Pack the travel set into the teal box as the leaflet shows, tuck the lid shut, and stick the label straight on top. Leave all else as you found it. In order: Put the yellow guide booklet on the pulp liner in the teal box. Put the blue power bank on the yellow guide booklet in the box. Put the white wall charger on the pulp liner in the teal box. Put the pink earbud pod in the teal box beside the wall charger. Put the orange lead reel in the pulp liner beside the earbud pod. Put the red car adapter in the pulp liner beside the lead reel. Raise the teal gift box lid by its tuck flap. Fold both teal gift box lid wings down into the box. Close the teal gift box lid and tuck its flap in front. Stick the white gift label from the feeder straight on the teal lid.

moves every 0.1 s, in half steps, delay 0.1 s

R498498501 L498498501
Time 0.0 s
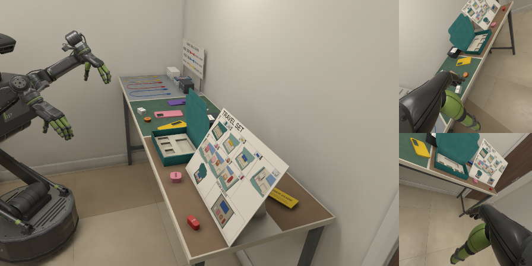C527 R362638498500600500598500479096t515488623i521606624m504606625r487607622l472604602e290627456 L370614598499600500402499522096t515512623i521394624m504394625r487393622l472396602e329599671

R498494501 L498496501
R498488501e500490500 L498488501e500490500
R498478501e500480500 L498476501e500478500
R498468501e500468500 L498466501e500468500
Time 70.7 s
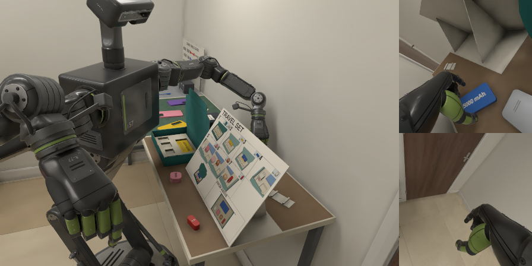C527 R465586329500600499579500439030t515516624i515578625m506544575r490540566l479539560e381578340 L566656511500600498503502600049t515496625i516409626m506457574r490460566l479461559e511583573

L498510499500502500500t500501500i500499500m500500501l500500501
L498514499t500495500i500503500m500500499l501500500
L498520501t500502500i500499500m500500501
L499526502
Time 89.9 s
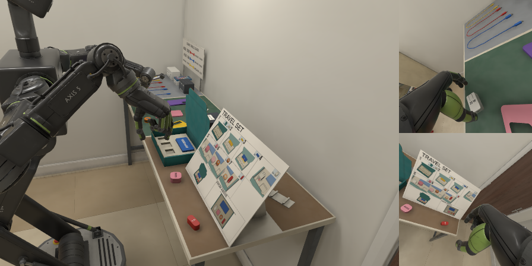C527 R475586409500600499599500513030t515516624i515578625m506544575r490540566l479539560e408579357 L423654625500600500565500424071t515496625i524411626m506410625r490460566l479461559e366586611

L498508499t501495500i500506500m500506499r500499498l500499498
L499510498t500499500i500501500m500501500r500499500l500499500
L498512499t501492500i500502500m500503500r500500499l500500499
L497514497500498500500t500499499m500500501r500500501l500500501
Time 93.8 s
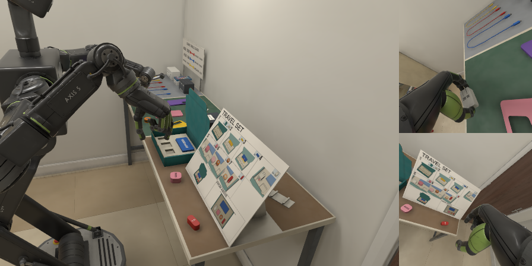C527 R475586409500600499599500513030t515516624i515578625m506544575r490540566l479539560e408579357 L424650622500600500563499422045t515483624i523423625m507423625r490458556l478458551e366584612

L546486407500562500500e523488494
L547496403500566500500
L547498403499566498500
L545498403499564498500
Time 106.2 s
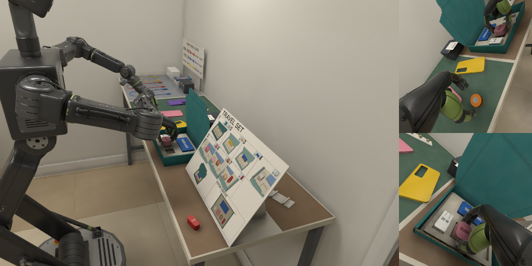C527 R469657532499600501593500536039t515519624i523573625m506573625r490543556l478542551e462598447 L435652598500600500402500521056t515489624i524418626m506418625r490460566l479461559e341577615

R499498496
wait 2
R501504498498500501500
R501512498
R499516498
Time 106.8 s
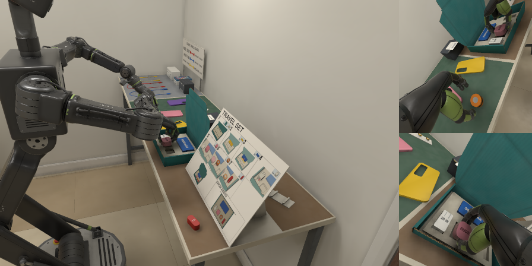C527 R469659532499600500593501536039t515519624i523573625m506573625r490543556l478542551e462599447 L435652598500600500402500521056t515489624i524418626m506418625r490460566l479461559e341577615

R499514498499500498500
R499508498
Rt502518497
hold
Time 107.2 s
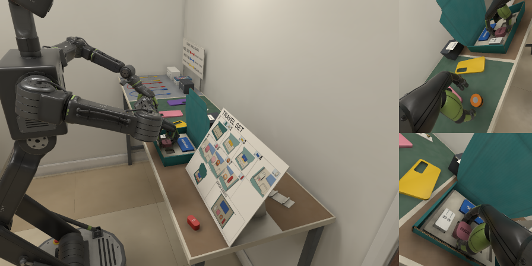C527 R469661532500600499593500536039t515519624i523573625m506573625r490543556l478542551e461600447 L435652598500600500402500521056t515489624i524418626m506418625r490460566l479461559e341577615

hold
Rt501509498i500495499m500496499
Rt499500500i500499500m500499500
Rt499498500i500502500m500502500
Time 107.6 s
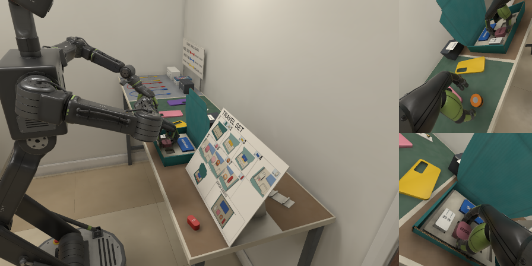C527 R469661532500600499593500536040t515518624i524573625m506574625r490543556l478542551e461600447 L435652598500600500402500521056t515489624i524418626m506418625r490460566l479461559e341577615

Rt500496500i500505500m500505500
Rt500496500i500505500m500505500
Rt500497500r500499501l500500501
Rt500499500i500502500r500498504l501498503
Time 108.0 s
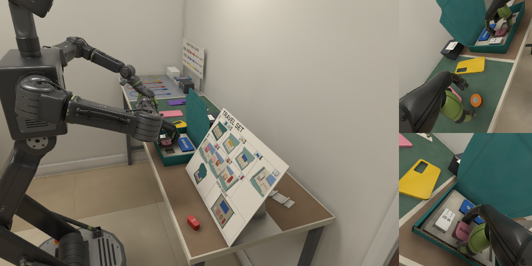C527 R469661532500600499593500536049t515514625i524578625m506579625r490543556l478542551e461600447 L435652598500600500402500521056t515489624i524418626m506418625r490460566l479461559e341577615

Rr500499503l501497504
Rr500499506l500499503
Rr500499505l500498503
R499484496r500500504l500500504
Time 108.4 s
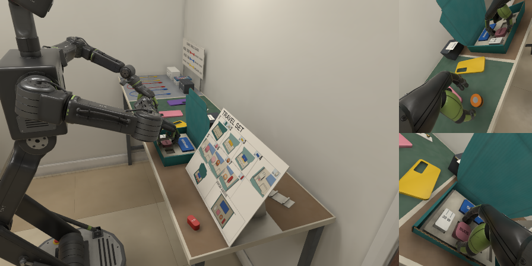C527 R470661532500600499593500536050t515514624i524579625m506579625r490541562l478539555e461600447 L435652598500600500402500521056t515489624i524418626m506418625r490460566l479461559e341577615

R499458496r500500502e507474502
R506444476500508500500t500491500i500509500m500509500r500500502l500501503
R515450438500520500500l500500502
R525466405500528500500
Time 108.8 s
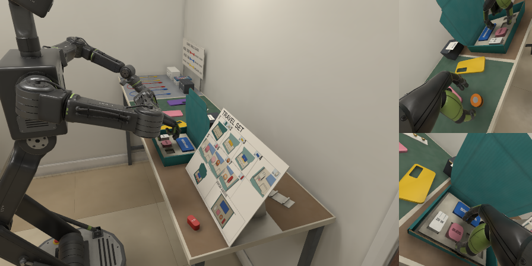C527 R471651526500600500596500529063t515508625i524586625m506586625r490541565l478539559e463595442 L435652598500600499402500521056t515489624i524418626m506418625r490460566l479461559e341577615

R532484384501534502500m500503500e505490416
R534496377501538502500i500501500r500500501e500492411
R534498377498538501500e494494413
R532500378498538501500e487494412
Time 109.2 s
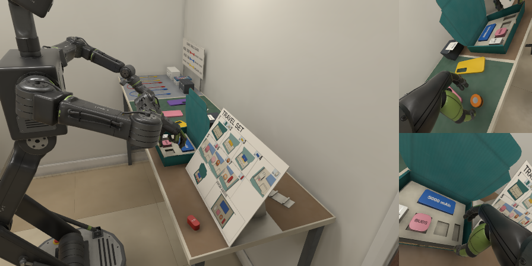C527 R479650500499600500600501503068t515505624i524588625m506588625r490541566l478539560e463593423 L435652598500600500402500521056t515489624i524418626m506418625r490460566l479461559e341577615

R532500376500540500500e481494412
R532498376500540500500e476492415
R532498378498538501500e472488418
R534498375498538501500
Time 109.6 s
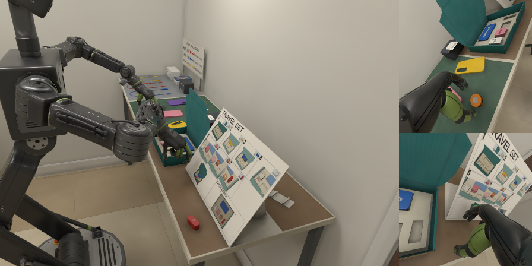C527 R486650473499600501596501473068t515505624i524588625m506588625r490541566l478539560e458591403 L435651598500600500402500521056t515489624i524418626m506418625r490460566l479461559e341577615

R534500375498538501500
R534500375498538499500
R534498377499538498500
R532498378500538500500e461482444
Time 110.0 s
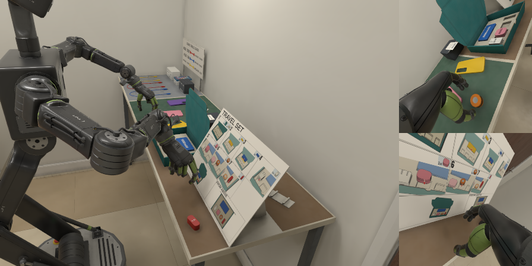C527 R493650449500600500586500449068t515505624i524588625m506588625r490541566l478539560e452590390 L435652598500600500402500521056t515489624i524418626m506418625r490460566l479461559e341577615

R532498378498538501500e462482450
R533498382498538499500e467486461
R529498391500534500500e471488468
R523500413500528500500
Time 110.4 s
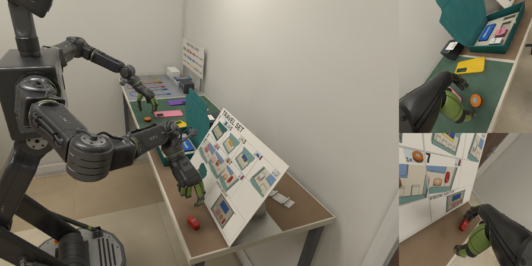C527 R502650420499600500566501425068t515505624i524588625m506588625r490541566l478539560e441586377 L435651598500600500402500521056t515489624i524418626m506418625r490460566l479461559e341577615

R513506441499518498500
R506506467498510499500
hold
hold
